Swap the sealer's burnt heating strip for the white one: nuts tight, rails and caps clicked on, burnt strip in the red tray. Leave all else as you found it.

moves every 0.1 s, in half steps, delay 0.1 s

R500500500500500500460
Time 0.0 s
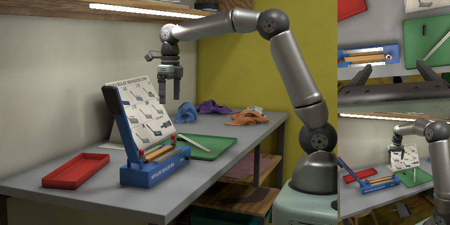C508 R502551649500600500542500591110e582484608

R500500500500490500460
R501502499500474500460
R501506499500466500460
R500510497500464500465
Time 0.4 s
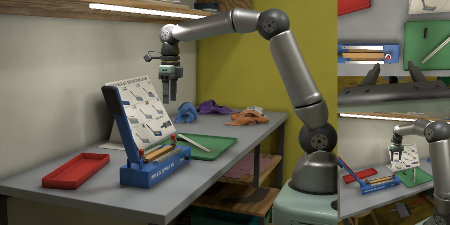C508 R502552649500600500530500595053e582484608

R501514496500464500500
R504516493500464500500
R504520493500464500500
R502524491500464500500
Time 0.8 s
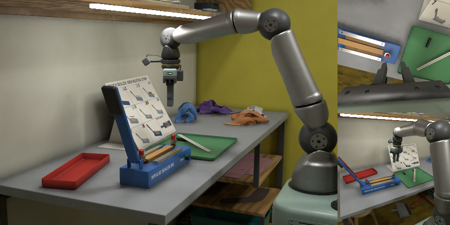C508 R503555648500600500502500600033e583484608

R504526490500464500500
R504526490500464500500
R504526490500464500500
R504528490500466500500
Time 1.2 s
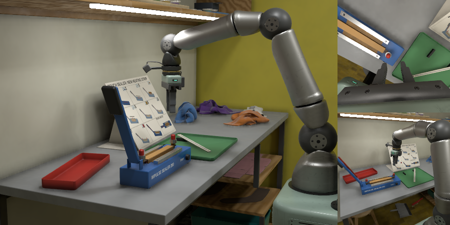C508 R503561646500600500474500597033e584484609

R504526490500466500500
R504526490500464500500
R504524490500464500500
R504524490500464500500
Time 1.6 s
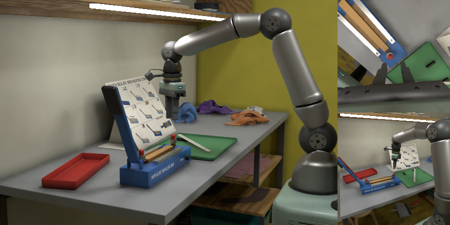C508 R504567643500600500448500586033e584483609

R504522493500464500500
R503518494500464500500
R503514494500464500500
R501512496500464500500
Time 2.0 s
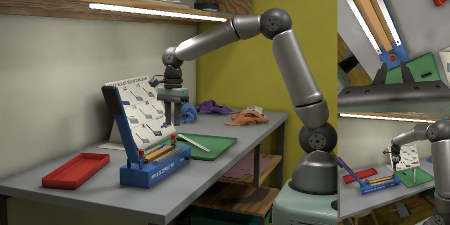C508 R505571642501600500427501568033e584483609

R501510496501464501500
R501508499500464500500
R501504499500472500500
R499502499500486500500
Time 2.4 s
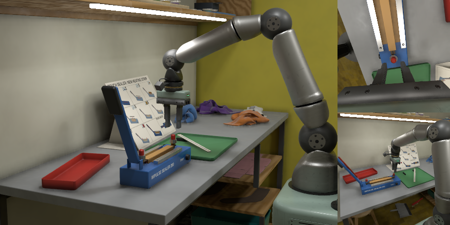C508 R505573641500600500411500545033e584483610

R501500499500496500500
hold
hold
R500502500
R500516500
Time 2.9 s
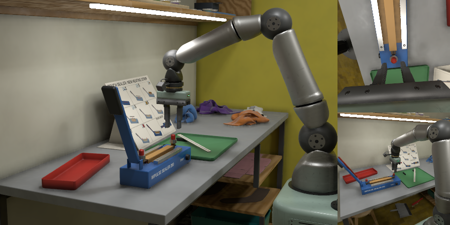C508 R505573641500600500409500542033e585483610

R500532500
R500538500
R500536500
R500524500
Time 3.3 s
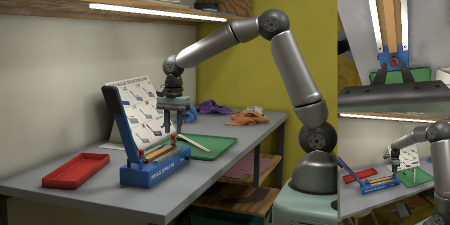C508 R505579641500600500409500542033e583484611

R500512500
hold
hold
R500500500500500500467
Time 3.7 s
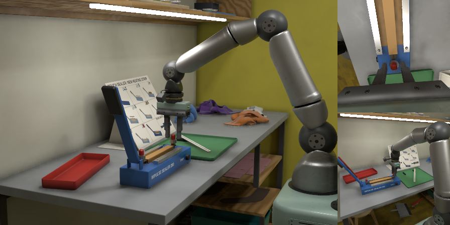C508 R505583641500600500409500542033e582485611

hold
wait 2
R500500500
R500496500
R500492500
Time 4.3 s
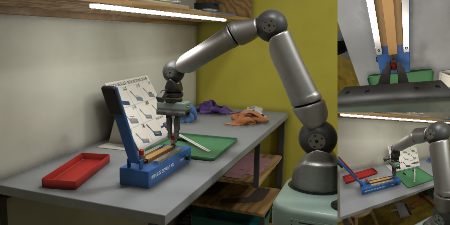C508 R505583641500600500409500542015e581485612

R500486500
R500482500
R500484500
R500486500
